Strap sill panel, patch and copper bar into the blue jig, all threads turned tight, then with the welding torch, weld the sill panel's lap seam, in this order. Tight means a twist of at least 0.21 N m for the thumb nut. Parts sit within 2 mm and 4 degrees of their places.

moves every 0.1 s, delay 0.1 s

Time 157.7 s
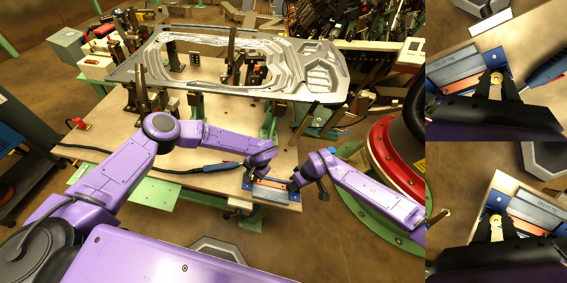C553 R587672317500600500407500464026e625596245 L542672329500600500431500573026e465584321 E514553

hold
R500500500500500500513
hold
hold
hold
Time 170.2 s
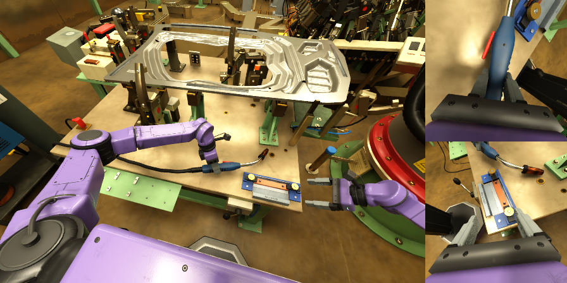C553 R590655306432567530541501591080e632580215 L504668337528591470514466407035e416597318 E514553

L503466481478503499500
L505465478477504500500
L506464475477505500500
L507463472478505501500
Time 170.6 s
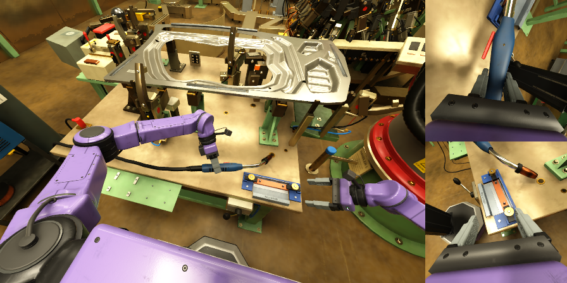C553 R590655306432567530541501591080e632580215 L505657331526580445508442419035e420594320 E514553

L509462469478506502500e515499504
L510463468478507503500
L513465467478507504500
L518470467480507505500
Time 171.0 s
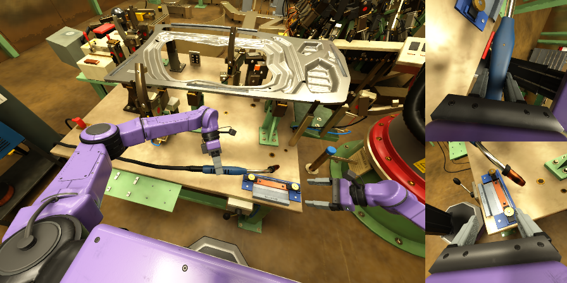C553 R590655306432567530541501591080e632580215 L507646322520565427504425434035e426594321 E514553

L522476467482507505500
L524483470484506506500
L522492474486506506500
L514499481490504505500
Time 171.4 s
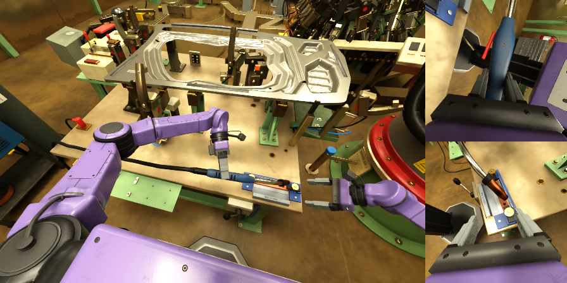C553 R590656306432567530541501591080e632580215 L512640312510551415502414449035e435595323 E514553

L504504488494503504500
L494507494
L488508498498501502500
L489506500
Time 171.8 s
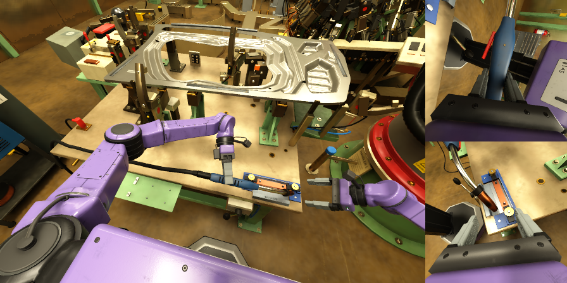C553 R590656306432567530541501591080e632580215 L512642309505546411503411454035e436596322 E514553

L493503500
hold
hold
hold
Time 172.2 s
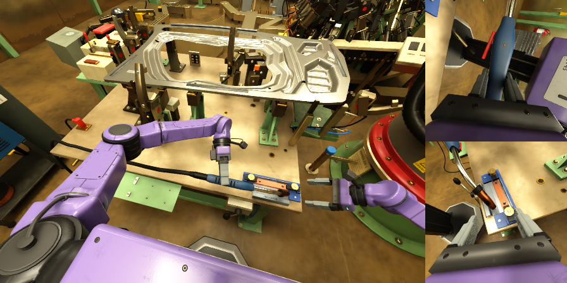C553 R590656306432567530541501591080e632580215 L510644310505546411503411454035e435596322 E514553

hold
hold
hold
hold
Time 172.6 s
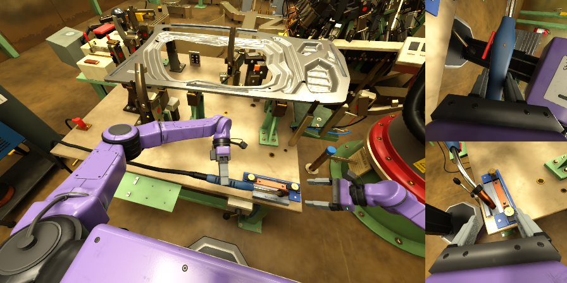C553 R590656306432567530541501591080e632580215 L510644310505546411503411454035e435596322 E514553

L500498499
hold
hold
hold
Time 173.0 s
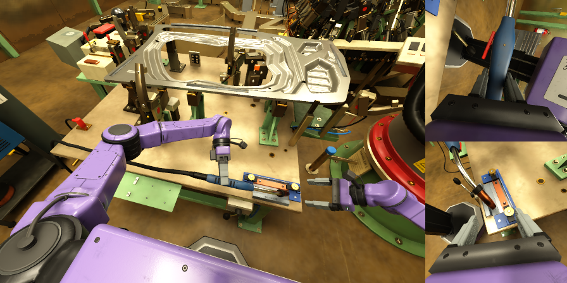C553 R590656306432567530541501591080e632580215 L509644310505546411503411454035e435596322 E514553

hold
R491497503494498503500 L502501499
R481494506487497506497 L504504499
R473491509481495509500 L506507499
R470491510478494510500 L506508500
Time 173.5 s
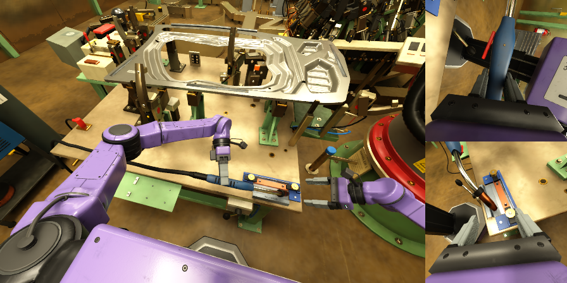C553 R586655308429566524539509592077e632581221 L510645310505546411503411454035e436597323 E514553

R469490510477494510500 L506508500
R469489509477494510500 L505506499
R469489509477494510500 L504505499
R469488510477494510497 L503504498
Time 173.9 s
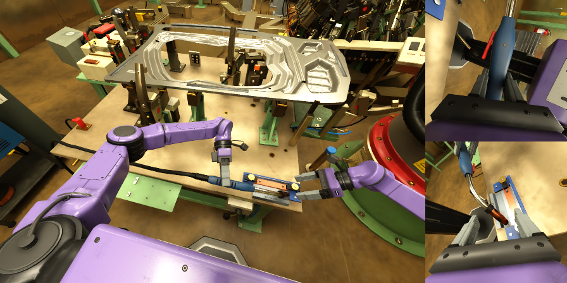C553 R577652311421561503531536588077e631584234 L511648310504546411503411454035e438598322 E514553

R469488510478494510500e487513543
R469487510478494510500
R470488510478495510500
R470488509477495510496
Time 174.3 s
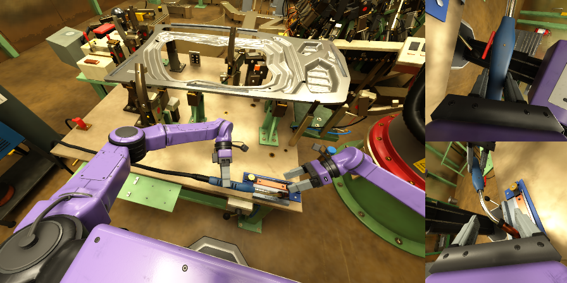C553 R567648314415550484520559578077e627588248 L512649310504546411503411454035e438598322 E514553

R471489508477495510500
R471489507477494511500
R472491505478494511500
R470492503479495510500
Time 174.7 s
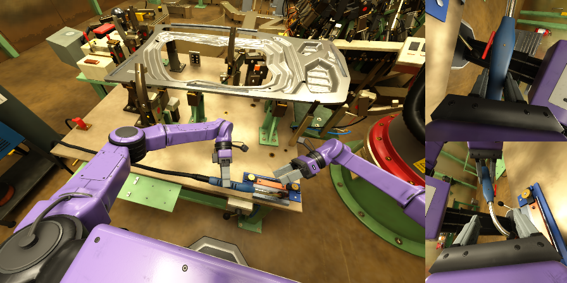C553 R558645317412534468508579561073e620592260 L512649310504546411503411454035e438598322 E514553

R460499497485496507500
R448506491
R441513484
R441517479
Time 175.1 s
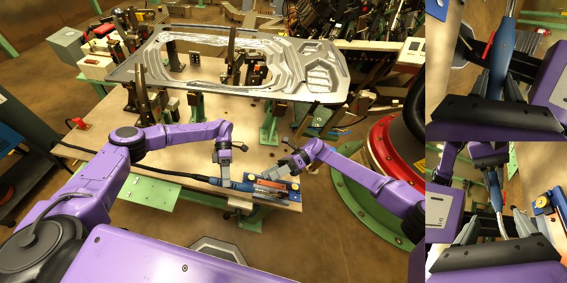C553 R545645316411522459499588548073e614596266 L512649310504546411503411454035e438598322 E514553

R446516477
R454513479
R468508484
R481505490
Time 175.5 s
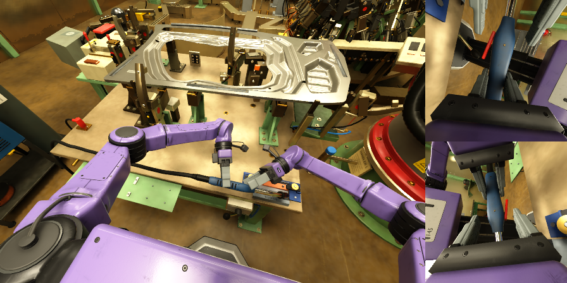C553 R528649310411521459499588548073e612601266 L512649310504546411503411454035e438598322 E514553

hold
hold
hold
R500500499
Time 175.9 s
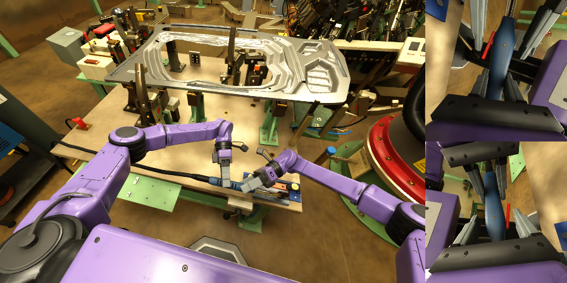C553 R524650308411522459499588548073e612601266 L512649310504546411503411454035e438598322 E514553

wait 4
R501500499
hold
hold
R499500500500500500493 L500498500
R497501502500500500488 L498499501
R496501502 L497499502
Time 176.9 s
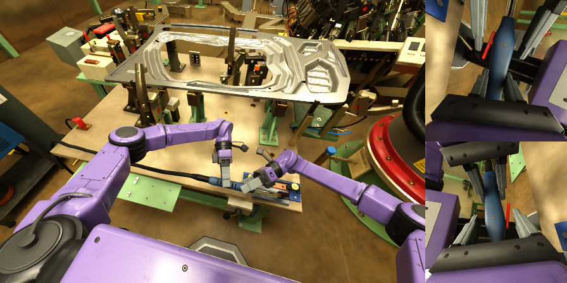C553 R524650308411522459499588548061e612601266 L511649310504546411503411454035e438598322 E514553

R495500502 L496498502
R496500501 L497498501
L497498500
R498500500
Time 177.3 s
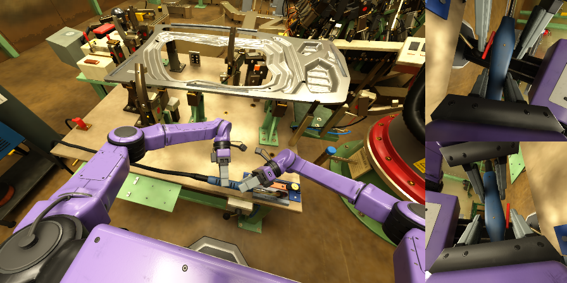C553 R523651309411522459499588548061e611602267 L510649311504546411503411454035e437598322 E514553

hold
hold
hold
R500499499500500500460
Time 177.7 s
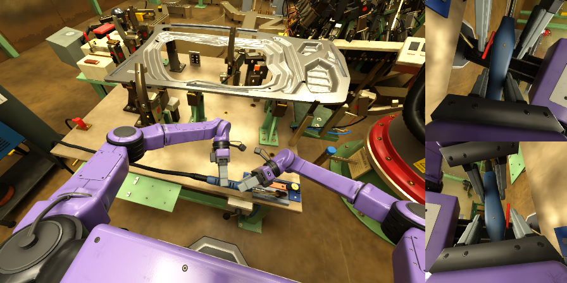C553 R522651309411522459499588548061e611602267 L510649311504546411503411454035e437598322 E514553

R500499499500500500460
R500499499500500500460
R501499499500500500490 L501498499
R501499499500500500490
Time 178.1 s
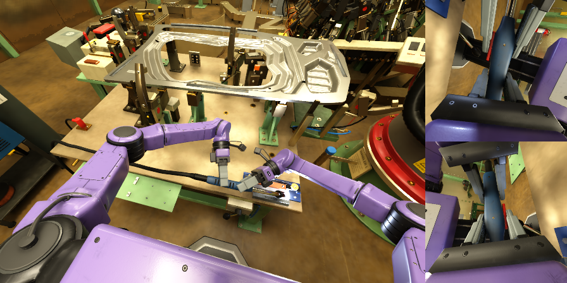C553 R522651309411522459500588548045e611602267 L510649311504545411503411455035e437598322 E514553

R500499499500500500490
hold
hold
hold
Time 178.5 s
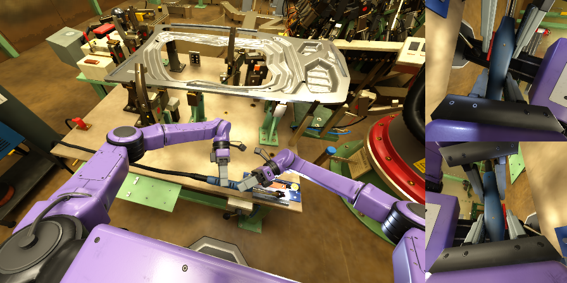C553 R522651309411522459500588548045e611602267 L510649311504545411503411455035e437598322 E514553

hold
R500500500 L500499500
R499500500 L499499500
R498500500 L498499500
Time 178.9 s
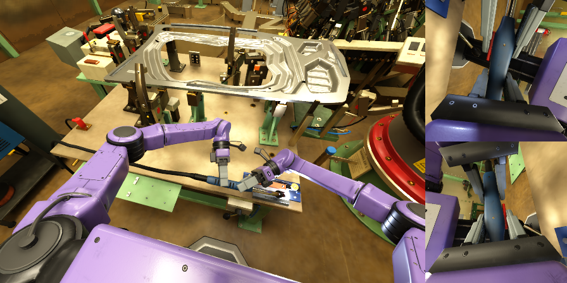C553 R522651309411522459500588548045e611602267 L510649311504545411503411455035e437598322 E514553

R497500500 L498499500
R497500500 L498499500
R497500501 L498499501
R497500501 L498499501
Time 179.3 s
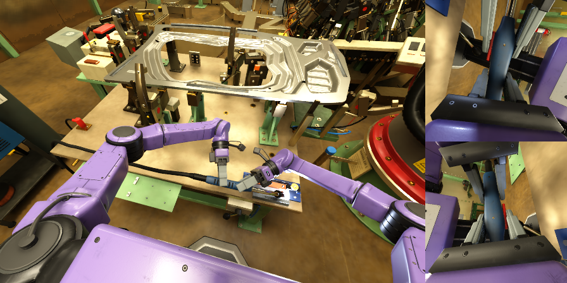C553 R521651309411522459499588548045e610602267 L509649311504545411503411455035e436598322 E514553

R497500501 L497499501
R497500500 L497499500
R497500500 L497498500
R497499500 L497498500
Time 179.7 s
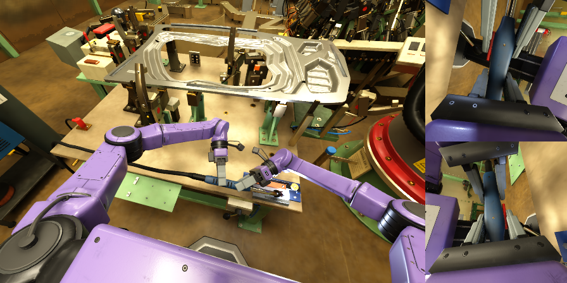C553 R520651310411522459499588548045e609602268 L508649311504545411503411455035e435598322 E514553

R497499500 L497498500
R497500500 L497498500
R497500500 L497499500
R497500500 L497499500
